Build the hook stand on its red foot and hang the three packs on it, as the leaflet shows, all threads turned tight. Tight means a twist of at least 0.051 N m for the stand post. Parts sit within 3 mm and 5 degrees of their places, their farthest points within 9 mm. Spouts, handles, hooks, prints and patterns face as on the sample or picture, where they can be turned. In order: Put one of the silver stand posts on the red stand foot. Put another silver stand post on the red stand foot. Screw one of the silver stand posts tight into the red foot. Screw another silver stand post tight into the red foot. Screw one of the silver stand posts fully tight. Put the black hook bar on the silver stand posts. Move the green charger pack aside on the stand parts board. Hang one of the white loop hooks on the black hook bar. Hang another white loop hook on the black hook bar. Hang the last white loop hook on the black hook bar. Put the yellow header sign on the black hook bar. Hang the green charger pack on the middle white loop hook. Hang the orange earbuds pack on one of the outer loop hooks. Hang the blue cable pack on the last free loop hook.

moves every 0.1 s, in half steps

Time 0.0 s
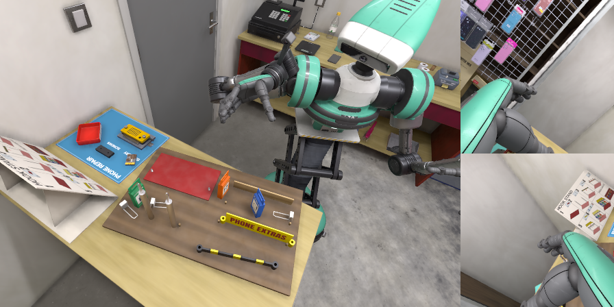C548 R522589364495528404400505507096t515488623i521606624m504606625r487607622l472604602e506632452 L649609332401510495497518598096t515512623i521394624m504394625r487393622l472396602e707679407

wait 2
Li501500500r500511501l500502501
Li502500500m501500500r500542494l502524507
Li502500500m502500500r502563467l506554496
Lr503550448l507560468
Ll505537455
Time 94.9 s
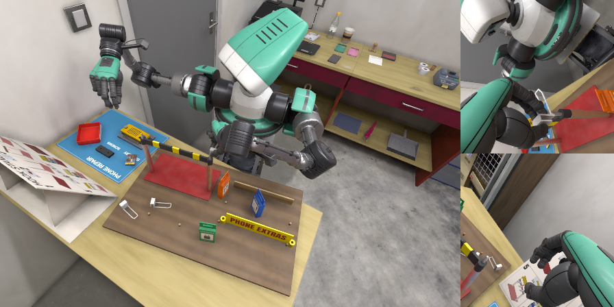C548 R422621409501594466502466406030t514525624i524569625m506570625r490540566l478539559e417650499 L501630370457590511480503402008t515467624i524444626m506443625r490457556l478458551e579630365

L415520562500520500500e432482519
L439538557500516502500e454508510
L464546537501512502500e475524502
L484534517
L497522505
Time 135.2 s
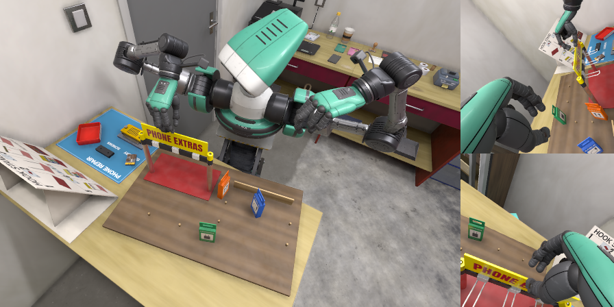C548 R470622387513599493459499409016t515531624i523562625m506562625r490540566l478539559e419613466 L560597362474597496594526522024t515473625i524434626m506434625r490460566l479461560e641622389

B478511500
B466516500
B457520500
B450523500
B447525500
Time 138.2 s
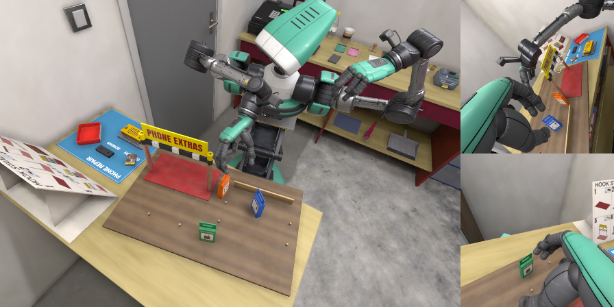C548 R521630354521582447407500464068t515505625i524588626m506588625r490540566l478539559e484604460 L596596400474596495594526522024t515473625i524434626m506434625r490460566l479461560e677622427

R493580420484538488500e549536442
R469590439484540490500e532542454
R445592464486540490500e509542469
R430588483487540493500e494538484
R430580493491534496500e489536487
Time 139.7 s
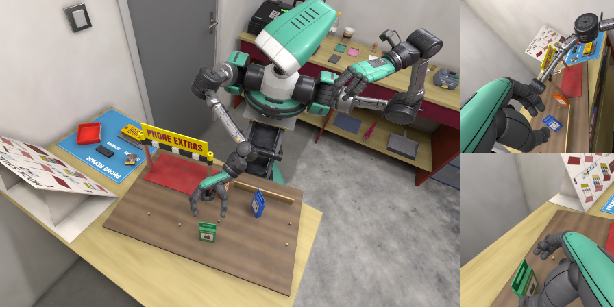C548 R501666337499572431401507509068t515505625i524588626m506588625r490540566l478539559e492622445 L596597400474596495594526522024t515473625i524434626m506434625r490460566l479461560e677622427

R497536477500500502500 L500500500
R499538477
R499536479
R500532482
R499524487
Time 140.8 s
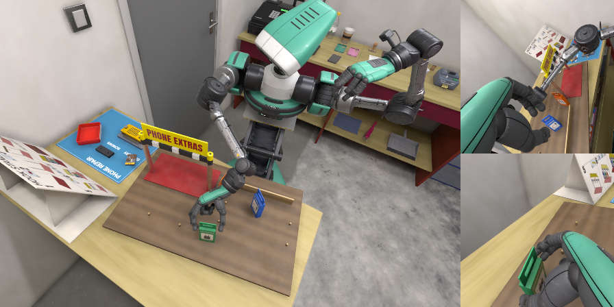C548 R501676331498572430401507509064t515507625i524586626m506586626r490540566l478539559e497630441 L596597400474596495594526522024t515473625i524434626m506434625r490460566l479461560e677622427

Rt500504500i500495500m500495500
Rt500504500m500495500
Rt500504500i500495500m500495500
Rt500504500i500495500m500495500
Rt500504500i500495500m500495500
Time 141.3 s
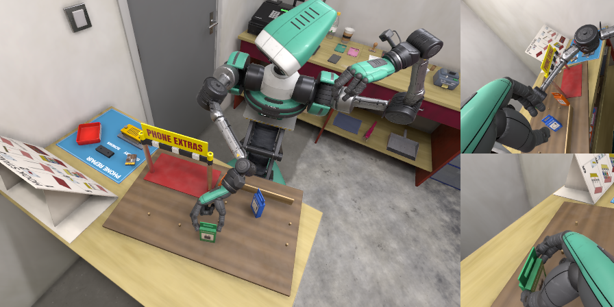C548 R501676331498572430401507509051t515513625i524579626m506578626r490540566l478539559e497630441 L596597400474596495594526522024t515473625i524434626m506434625r490460566l479461560e677622427

Rt500499500i500495500m500500499
Rt500503499i500499499m500498499
Rt500509499i500498499m500497499r500500498l501500499
Rt501514498i500496499m500494499r500500497l501500497
Rt501512499
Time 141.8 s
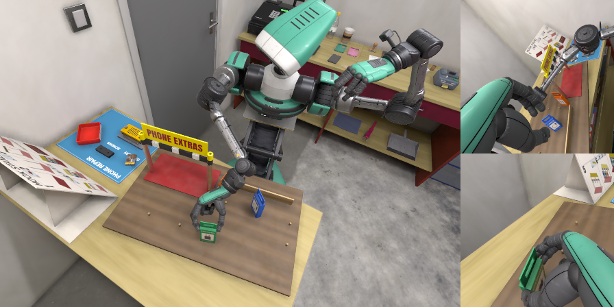C548 R501676331498572430401507509048t515514624i524577625m506577625r490540564l479539557e497630440 L596597400474596495594526522024t515473625i524434626m506434625r490460566l479461560e677622427

Rt501512499i499494500m500493499r500500497l501500497
Rr500500497
Rl500500498
Rr500500497l500500498
R500488502
R497466503r500501497l500501498e501478504
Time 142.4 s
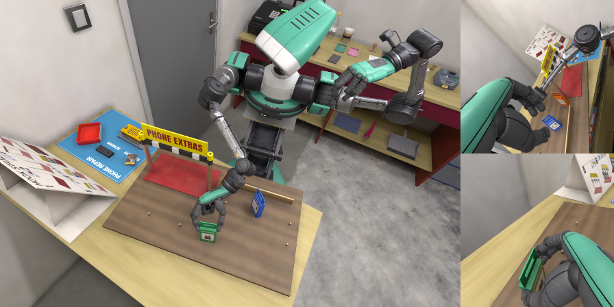C548 R501676331498572430401506509047t515514624i523577626m506576625r490540559l479539554e497630441 L596597400474596495594526522024t515473625i524434626m506434625r490460566l479461560e677622427

R494438509
R489412518
R483400529500502498500r499501499l500501499
R477390534e474444533
R475388537e476444533
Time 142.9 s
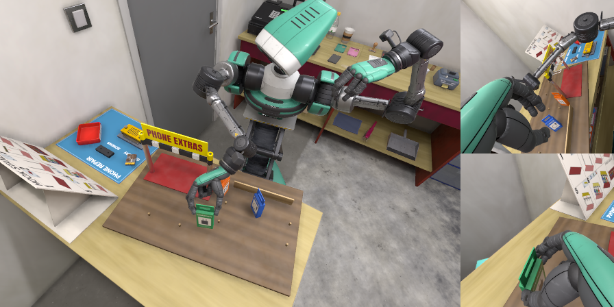C548 R497654336498572430401507510047t515514624i523577626m506576625r490542557l478541552e493618446 L596597400474596495594526522024t515473625i524434626m506434625r490460566l479461560e677622427

R474386539r500501499l500501499e477448536
R474384541500502500500e481452537
R475386543500504500500e488456534
R476392548500504500500e490456535
R477394554500506500500
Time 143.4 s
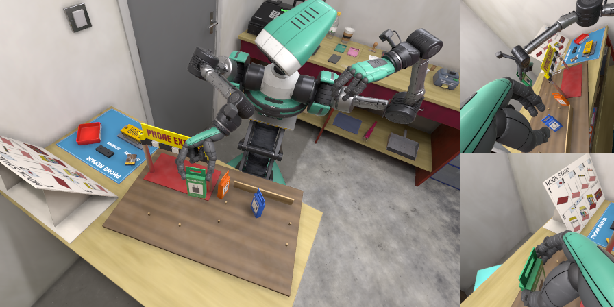C548 R491625347497572430401507512047t515514624i523577626m506576625r490542556l478542551e488606455 L596597400474596495594526522024t515473625i524434626m506434625r490460566l479461560e677622427

R480400565500508500500
R483408578500508500500
R488424592500508500500e473462559
R496444604500508500500e465468568
R499468613500506500500e454478573
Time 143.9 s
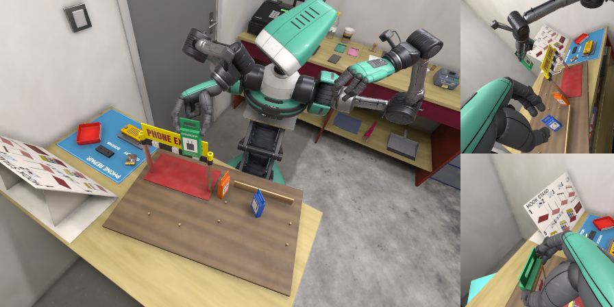C548 R487604368492571430402507518047t515514624i523577626m506576625r490542556l478542551e482596469 L596597400474596496594526522024t515473625i524434626m506434625r490460566l479461560e677622427

R500486619500504500500e446490578
R498502621e444502579
R492518619502502499500e444514579
R485532614502502499500
R480546608
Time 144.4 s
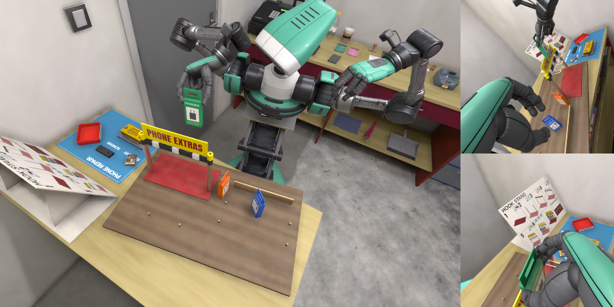C548 R485605399490571430402507520047t515514624i523577626m506576625r490542556l478542551e467598490 L596597400474596495594526522024t515473625i524434626m506434625r490460566l479461560e677622427

R477568593502504500500
R476590572
R478608542502504499500e462554540
R482618514502504499500e473546520
R487622493502504499500e482538500
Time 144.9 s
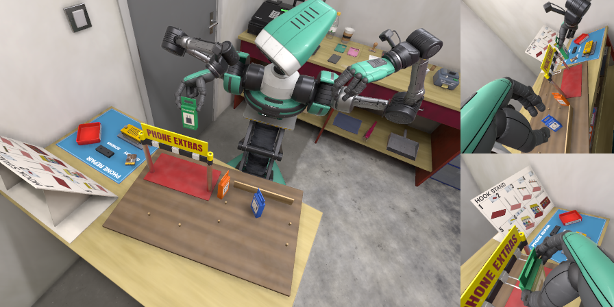C548 R479628414488571431403507523047t515514624i523577626m506576625r490542556l478542551e455611502 L596597400474596495594526522024t515473625i524434626m506434625r490460566l479461560e677622427

R492620482502504500500e485534486
R492614475e491528477
R492600471500502500500e494522474
R492576473e497516477
R493550478500502500500
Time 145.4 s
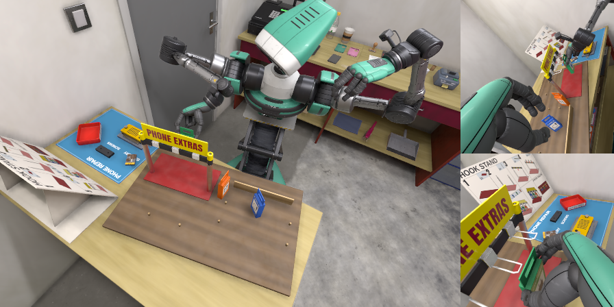C548 R477655408487571431404507526047t515514624i523577626m506576625r490542556l478542551e453618497 L596597400474596495594526522024t515473625i524434626m506434625r490460566l479461560e677622427

R495526486
R499510494i500494499m499493498r500501500
hold
hold
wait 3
R500498500
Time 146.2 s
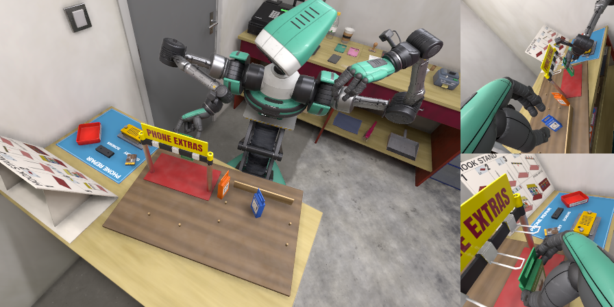C548 R476659406486571431404507526047t515514624i524576625m506576625r490543556l478542551e453619495 L596597400474596495594526522024t515473625i524434626m506434625r490460566l479461560e677622427

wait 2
R500498500
hold
R498498500
R496498493502500500500
R492500484501500502500
R491502477501498502500
R492506475
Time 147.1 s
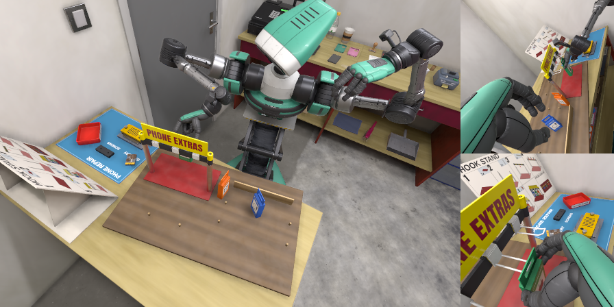C548 R475659403486572432404505526047t515514624i524576625m506576625r490543556l478542551e454619493 L596597400474596495594526522024t515473625i524434626m506434625r490460566l479461560e677622427

R492504475
R492502475
R491502477
R493504480e507492487
R497502487
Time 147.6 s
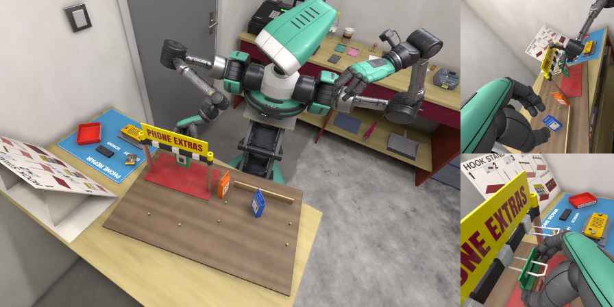C548 R473660397486572432403505526047t515514624i524576625m506576625r490543556l478542551e455618490 L596597400474596495594526522024t515473625i524434626m506434625r490460566l479461560e677622427

hold
hold
hold
R500502502
R500502502500502502500
R500502502
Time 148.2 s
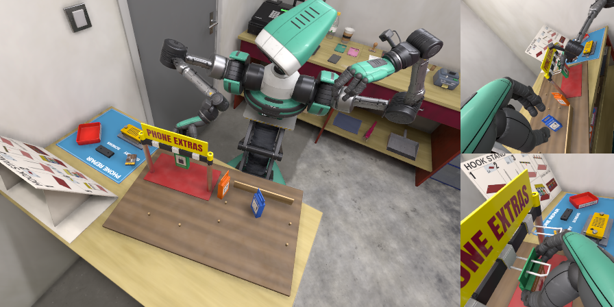C548 R473660396486572432403505526047t515514624i524576625m506576625r490543556l478542551e455618489 L596597400474596495594526522024t515473625i524434626m506434625r490460566l479461560e677622427

Rt500509499i500496499m500495498
Rt500503500i500499500m500498500
Rt500499500i500501500m500501500
Rt500499500i500501500m500501500
Rt500498500i500502500m500502500
